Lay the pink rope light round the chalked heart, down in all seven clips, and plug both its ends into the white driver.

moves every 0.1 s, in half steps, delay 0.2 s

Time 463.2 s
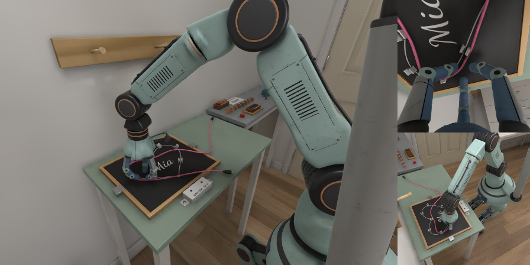C530 R460610370498600501503501400026t500479647i518510647m481511646e529500352

hold
R501514502499498498500m501500500
R502524503498494497500
R501522502499496496500
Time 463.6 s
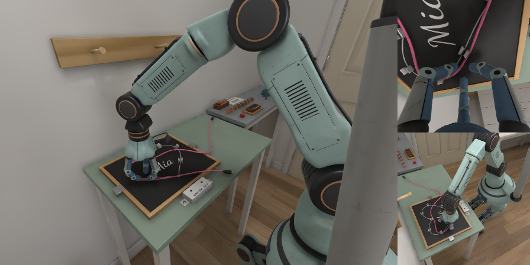C530 R460611370498600501504501400026t500479647i518510647m481511646e529500352

R500514500
R500506500
hold
hold
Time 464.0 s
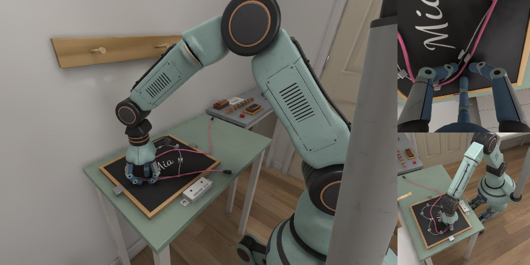C530 R460615370500600500506500400025t500479647i518510647m482511646e527502353

R500502500m500499500
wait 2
R500504500t500505500i495497500m504497500
R500506500
Rt500505500
Rt500505500i495497500m504498500
Rt500505500i495497500m504498500
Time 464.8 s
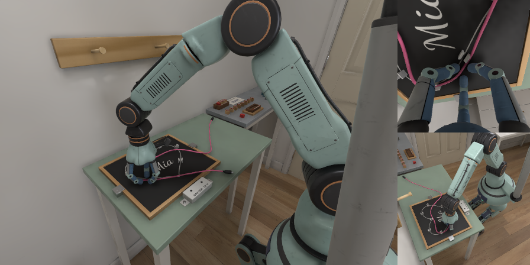C530 R460615370500600500506500400016t500484647i514508647m486508646e527502353

Rt500505500m504498500
Rt500505500i495497500m504498500
Rt500505500i495497500m504498500
Rt500505500m504498500
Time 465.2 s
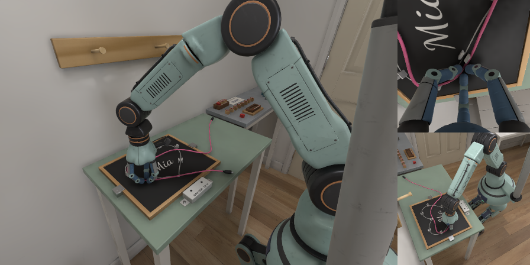C530 R460615370500600501506501400007t500489647i509505647m490506646e527502353

Rt500505500i495497500m504498500
Rt500506499i494497499m505497499
Rt500507499i494496499m505497499
Rt500508499i493496499m505496500
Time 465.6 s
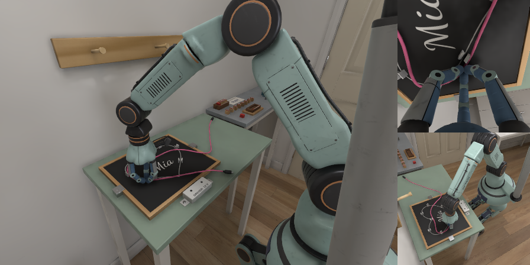C530 R460614370500600501506501400001t500492648i507504648m493505647e527502353

Rt500502498m505496499
Rt500502498m506496499
Rt500515492i483490489m514491490
Rt500525486i473485478m525485479
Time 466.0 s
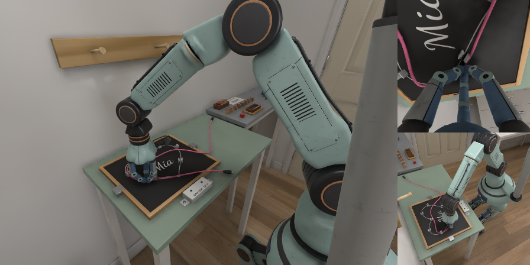C530 R460614370500600500506500400000t500493648i506503649m495503649e527502353

Rt500531480i465481467m533481469
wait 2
R500496500m532480470
R500482500
R500472500i466479468
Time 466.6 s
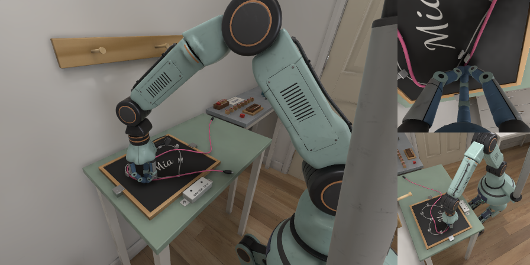C530 R460614370500600500506500400000t500496648i505504649m495504648e527501353

R498472501500504500500
R500484507500528500500
R500496514500552500500
R502500518500562500500t500500499i498498498m501498499
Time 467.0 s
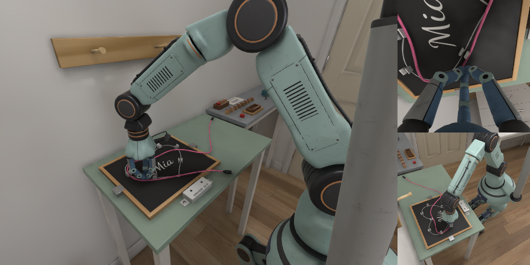C530 R460609370500600500503500400000t500496648i505504649m495504648e529500352

R502500518500560500500
R500500512500538500500
R499500503500514500500t500506497i492495495m508494495
R500500500t500509496i489493493m511493494
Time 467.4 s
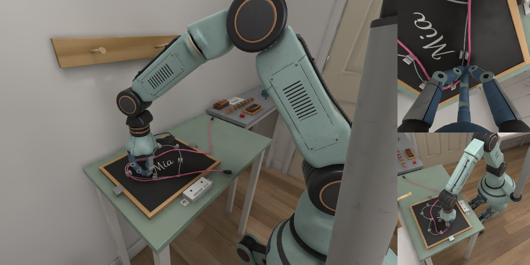C530 R460609374500600500459500409000t500493648i507504649m493505649e529500353

Rt500506497i492495495m507495495
Rt500504498i495497497m504497497
hold
Ri494496497m505496497
Ri494496496m506496497
R501502497500492500500t500502498i496497497m504497497
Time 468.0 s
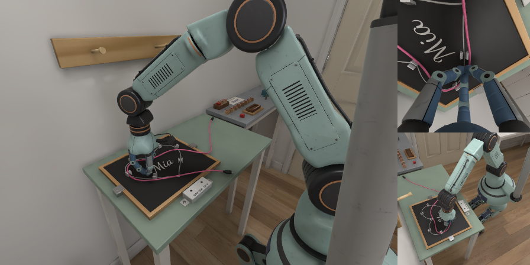C530 R460609374500600500458500409000t500494648i507504649m494505648e529500353

R500502493500480500500t500495499i503501498m497501499
R499502491500472500500t500488499i509505498m490505499
R498502489500470500500t500487499i510506498m489506499
R498502489500470500500i509505500
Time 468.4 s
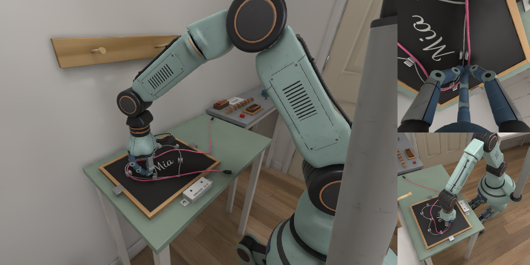C530 R460609373500600500470500405005t500489647i509505647m491505647e529500353

R499502491500470500500t500496500
R501502490500470500500
R501502490500472500500
R500506493500494500500
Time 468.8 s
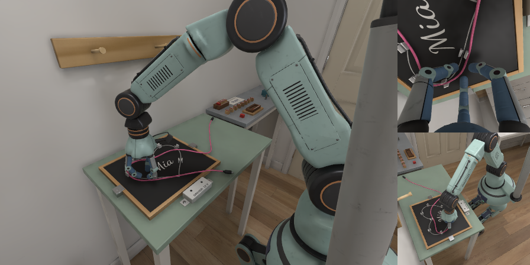C530 R460609371500600500493500400024t500480646i517510647m483510646e529500352

R501514497499530498500
R500518500499526498500
R500518500500488500500
R500518500501470502500
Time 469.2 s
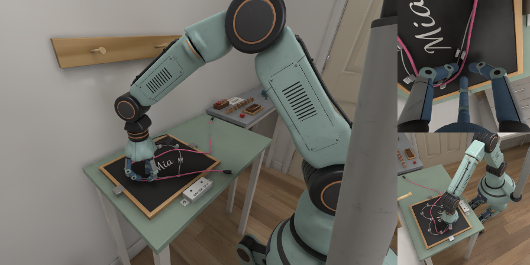C530 R460612370501600500487500401025t500480646i518510647m482511646e528501352

R500518500501476502500
R500512500500488500500
hold
hold
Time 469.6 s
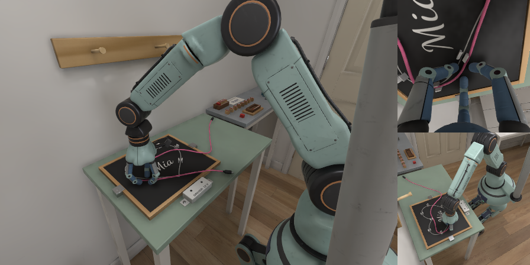C530 R460615370500600500502500400024t500480646i517510646m482510646e527502353

R500508500t500504500i496497500m503498500
hold
R500510500t500504500
Rt500504500i496497500m503498500
Rt500504500i496498500m503498500
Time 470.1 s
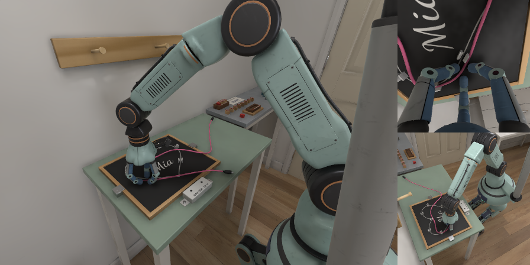C530 R460615370500600501502501400018t500483646i514508646m485509646e527502353

Rt500504500i496498500
R501512497t500504500i496498500m503498500
Rt500504500i496498500m503498500
Rt500504500i496498500
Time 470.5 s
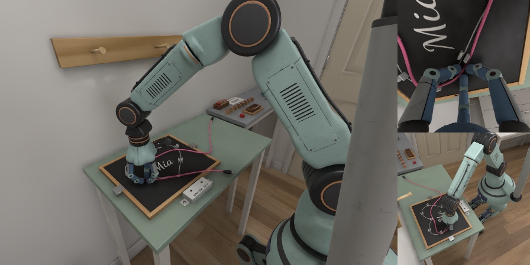C530 R460615370500600501502501400009t500487646i510506646m488507646e527502353

Rt500504500i496498500m503498500
Rt500504500i496498500m503498500
Rt500504500i496498500m503498500
Rt500499500i496497500m504498500
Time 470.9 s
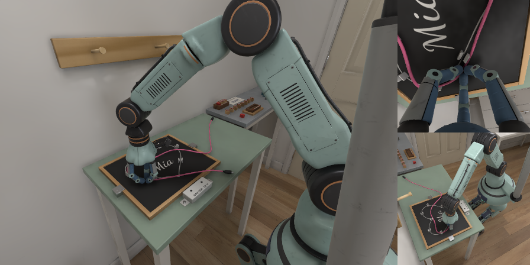C530 R460615370500600501502501400003t500490647i506504647m490505646e527502353

Rt500499500i496497500m504498500
Ri495497500m505498500
Rt500501500i497498500m501500500
Rt500511495i488493492m512494493
Rt500521488i477487481m523488482
Rt500526483i470483471m531484473
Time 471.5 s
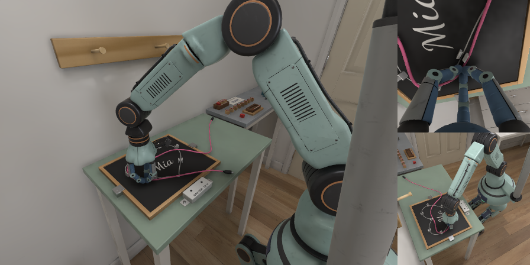C530 R460614370500600500502500400000t500490647i503502647m493503647e527502353

R498512501i470483472m530484474
hold
hold
R498502501
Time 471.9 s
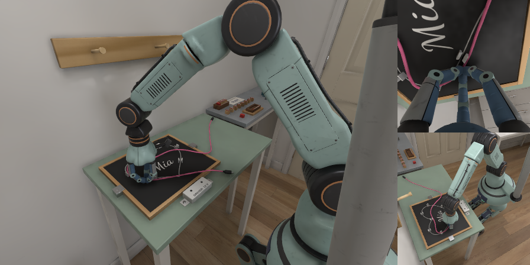C530 R460615370500600500502500400000t500491646i503502646m493502646e527502353

R498486501
R498472501
R500466500
R499476506500518500500
R502490513500542500500
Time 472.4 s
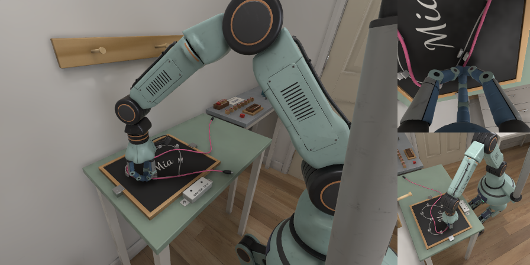C530 R460611370500600500502500400000t500491646i503502646m493502646e529500352

R503498519500556500500
R503500519500558500500
R502500513500542500500
R499500506500518500500
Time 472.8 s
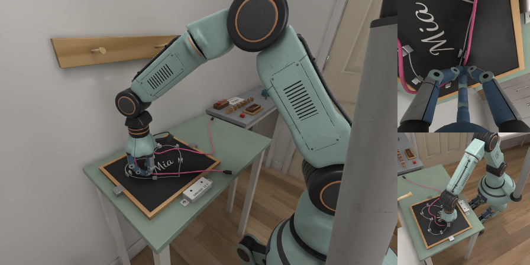C530 R460609373500600500466500406000t500491646i503502646m493501646e530500353

hold
hold
hold
R498504501500492500500
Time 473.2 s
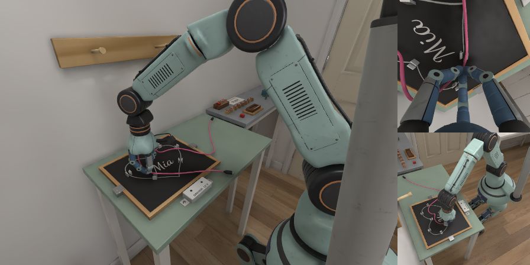C530 R460609374500600500459500409000t500491646i503502646m493501646e529500353

R497508502500484500500
R497512502501484504500
R498516501500488512500
R502518499499494517500
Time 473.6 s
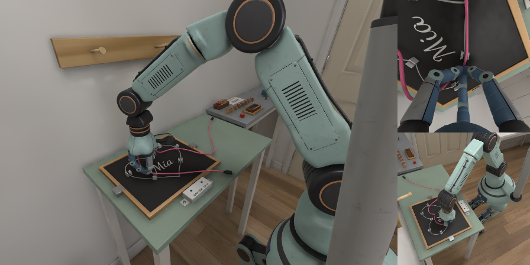C530 R460610374500600500465500406000t500491646i503502646m493501646e529501354

R502518499499498517500
R502514499499500517500
R503510501500500514500
R506506501
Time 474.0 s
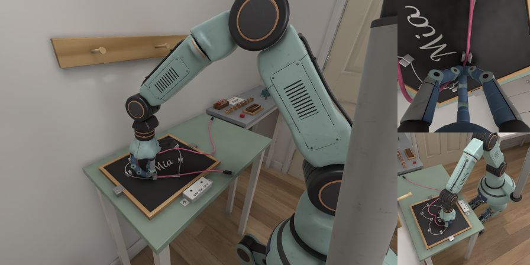C530 R459613374488599499470496405000t500491646i503502646m493501646e532499354

R504502499499502503500
R504502499
R504502499500500500500
hold
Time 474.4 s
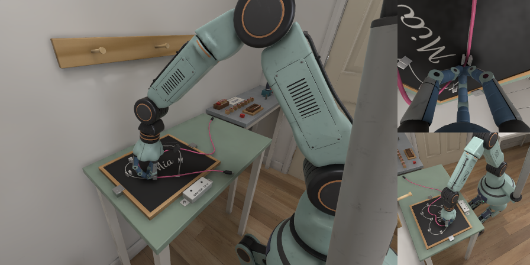C530 R460614374483598499469494405000t500491646i503501646m493501646e533498354

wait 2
Rt500521486i474485476m526487478
R500500500t500508493i489494489m512496490
R498500501t500492499i509505498m494506499
Rt500486501i516510501m487510501
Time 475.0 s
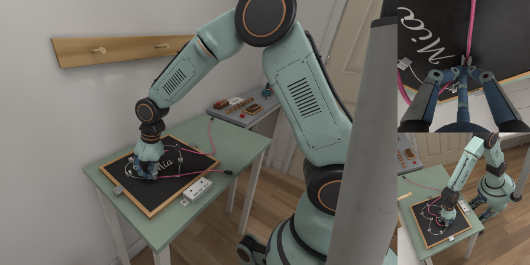C530 R461614374483599499469494405000t500491645i504502645m493502645e533498354

R497498499t500485502i518511502m485510502
Rt500491501i511507502m490506502
R496496498t500496501
R498494497t500500501
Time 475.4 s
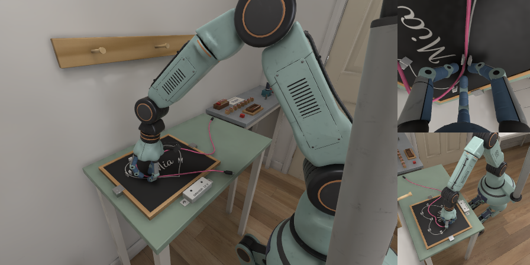C530 R460614374483599499469494405029t500477646i519511646m481511646e533498354

R499484491t500501500
R503474486
R505464475500504500500
R505458468498512501500
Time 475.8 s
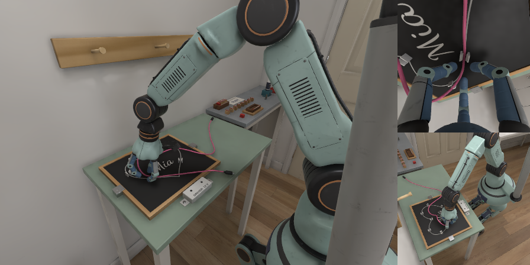C530 R460611372483598499469494405030t500477647i520511646m480511646e535496353

R504454476498536504500
R502454489495560508500
R501460497495572510500
R501466502493574512500
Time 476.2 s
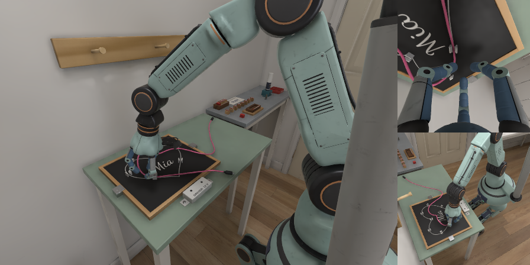C530 R461601368480598502446491416029t500477646i520511646m480511646e542492349

R500470507490572511500
R499472510490572511500
R498476516489574512500
R498482518489572512500
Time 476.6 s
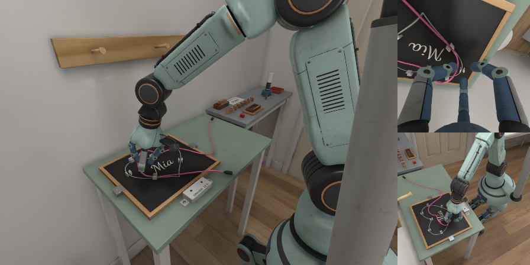C530 R461594369474596509412480457029t500477646i520511646m480511646e548489347

R499488524490572511500
R498492530489572509500
R499498534488572510500
R498502537489574512500
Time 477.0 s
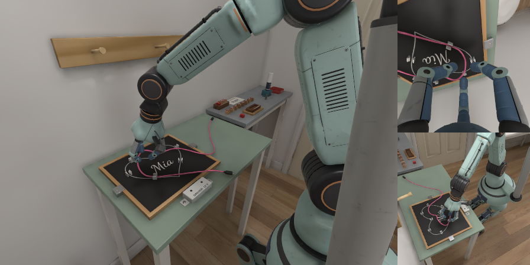C530 R461591374472595515405471510029t500477646i520511646m480511646e549488347

R496502538490572511500
R497502535490566511500
R500502522495542508500
hold
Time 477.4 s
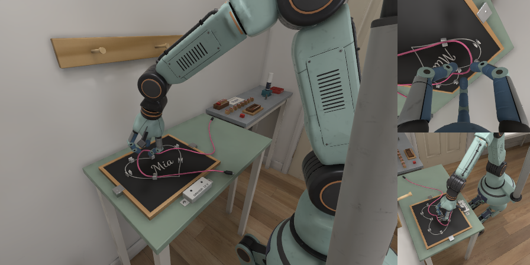C530 R460591383474594521426466559029t500477646i520511646m480511646e547489348

R500498500500502500500
hold
hold
R479506501513492480500t500503500i497498500m503498500
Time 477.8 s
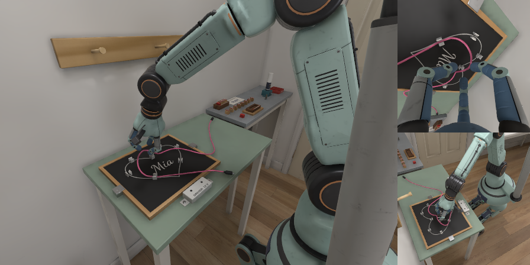C530 R460591384474594522431466564029t500477646i520511646m480511646e547489348

R462510503524486463500t500507497i491495496m509495496
R458518506526488464500t500503500i497498500m503498500
R472522509523492473500t500510496i488493494m512493494
R487522509513496484500t500499501i502501502m498501502
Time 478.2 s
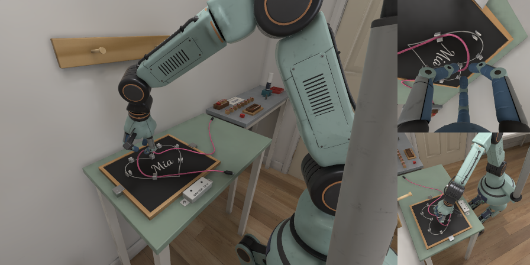C530 R454594385493593535420474554018t500482645i515508645m485508645e535495349

R495520508t500507497i490495495m510494495
R500516507t500495503i506504504m494504504
R501510504i505503503
R500506500
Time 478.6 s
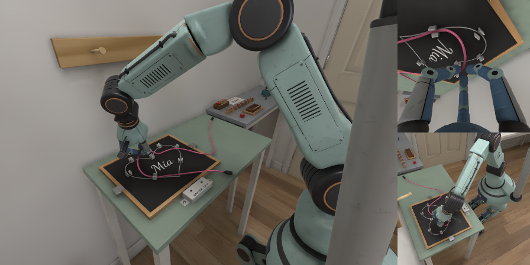C530 R453598387497592539418476552011t500485645i511507644m489506644e529499349

R500502500
hold
hold
R500502500t500506500i496497500m505497500
hold
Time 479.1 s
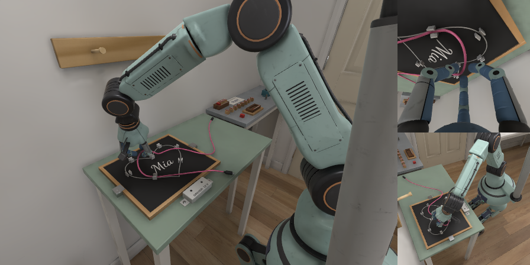C530 R453598387497592539418476552022t500481647i516510647m484510647e529499349

Rt500506500i495497500
Rt500506500i495497500m505497500
Rt500506500i495497500m505497500
Rt500506500i495497500m505497500
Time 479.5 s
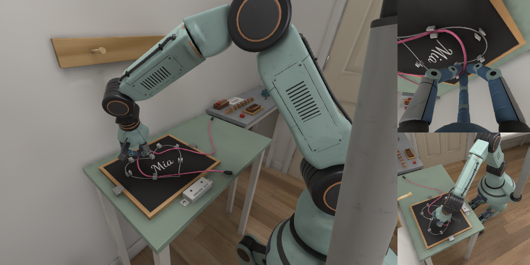C530 R453598387497592539418476552009t500488647i512506647m489507647e528499349

Rt500507499i494497499m507496499
Rt500508498i493496498m508495498
Rt500504498i492496498m504497498
Rt500514493i484491491m516490490
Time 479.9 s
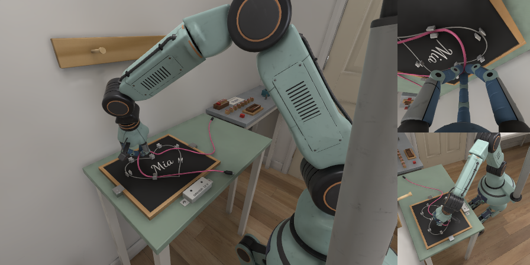C530 R453598387497592539418476552006t500491649i510506649m490506649e528499349

Rt500524486i473484480m528484479
Rt500531479i465480469m536480469
hold
Rm534481471
R498500501500498500500t500528481m526481475
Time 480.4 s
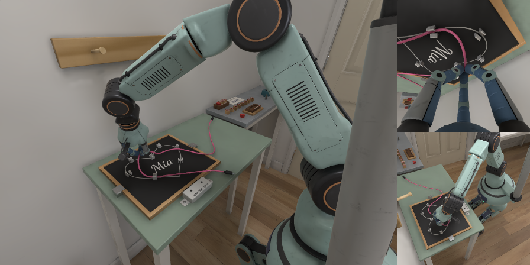C530 R453598387497592539418476552000t500493648i509507649m499505645e528499349

R486506500490482495500
R472514497481464489500
R465520497477456486500
R463522495475452488500
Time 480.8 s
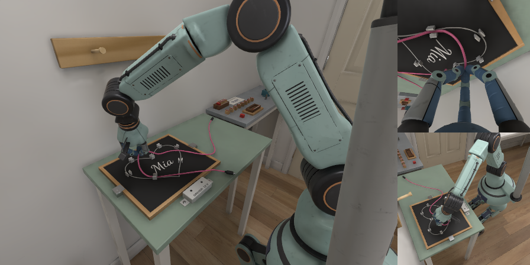C530 R451599387496594534413480545000t500493648i509507649m499505645e526501350

R463526495473450489500
R465528494473450489500
R467530493475450490500
R470532494476452492500
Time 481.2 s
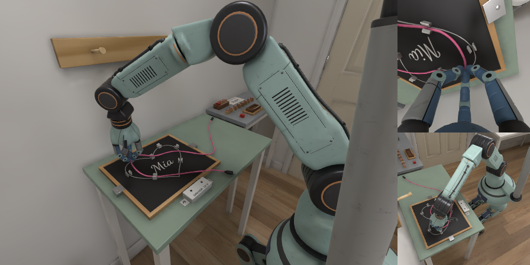C530 R443604385497599515401495514000t500493648i509507649m499504645e519509355

R481522496483468496500
hold
hold
R500498500500500500500
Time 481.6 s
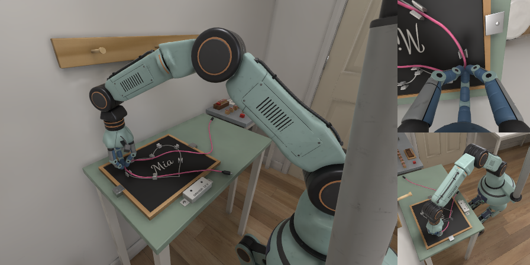C530 R438610383500600500401500486000t500493648i509507649m499504645e514516358

hold
R500502500500504500500
R502504503500514500500
R504506502501518502500
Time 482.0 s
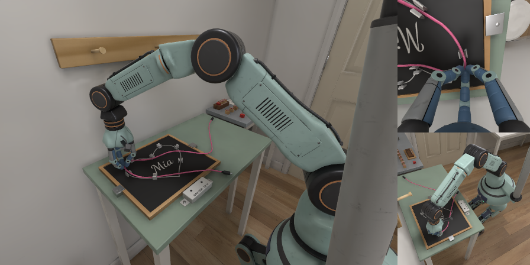C530 R438609383500600500401500486000t500493648i509507649m499504645e514516358

R503506501507514507500
R503508498510508512500
R503512498513504516500
R503516498514502515500
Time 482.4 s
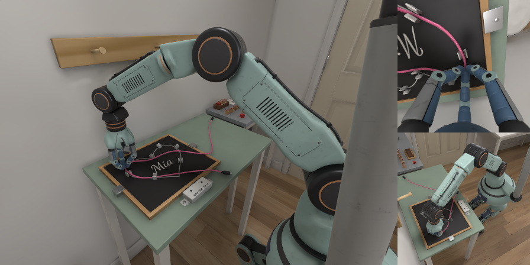C530 R438611384496600503400496497000t500493648i509507649m499504645e516513357

R503514498514500515500
R502508496509500511500
R502504496
R503506498501500502500
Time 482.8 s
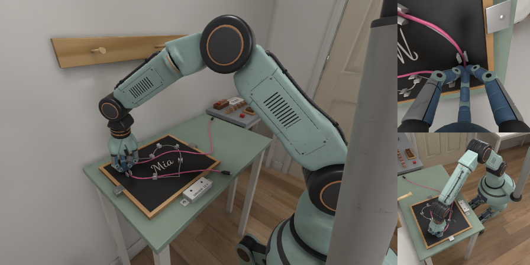C530 R438613384486598513401486497000t500493648i509507649m499504645e519509355

R505506497
R506506494
hold
R502506499
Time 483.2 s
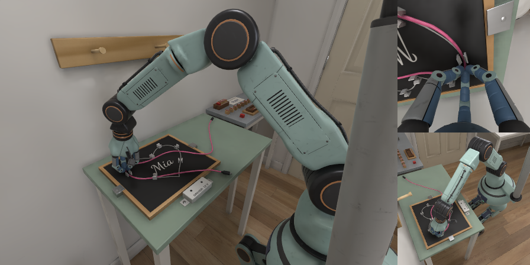C530 R439613383484598514401484497000t500493648i509507649m499504645e520508355

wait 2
R500504500t500526483i468480472m523483478
Rt500512491i482488485m510491490
R499504503t500494497i501499495m491502499
R498504504t500487499i509504498m483507502
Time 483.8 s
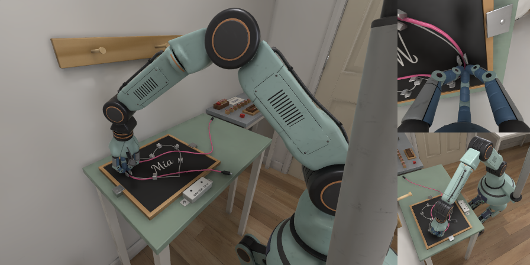C530 R439613383484598514401484497000t500492648i509507649m499504645e520508355

R496500505t500487499i511505499m480507504
R495498503t500488501m484507504
R497496502t500491500i504502500m494503501
R498494501499500498500m500501500
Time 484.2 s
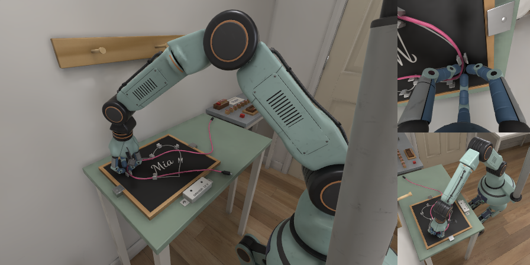C530 R438613384484598514401484497025t500479646i517510646m482510646e519509355

R498484504492500491500t500499500m502499500
R498476504487502484500t500503501
R499472503491504489500t500504501
R506474506495512496500
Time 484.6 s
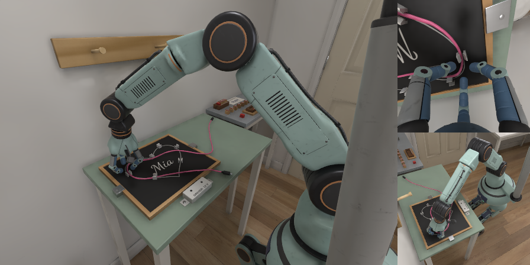C530 R438611384489599510401489498029t500475646i518511646m481511647e518511356

R524482518494536499500t500502500
R540494531491562497500
R546500537491572497500
R547502536492576495500
